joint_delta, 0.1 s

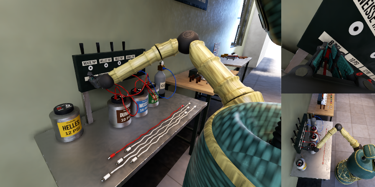R joints 126 19 48 97 34 57 88, 979 -31 343, 97 -5 -24, 6 -90 43, 14. Torso joints 501. Base. Camera 80 315 638, 69 -61 -39, -66 -75 0

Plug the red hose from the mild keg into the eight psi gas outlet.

R500500500501500501500518 B500500500
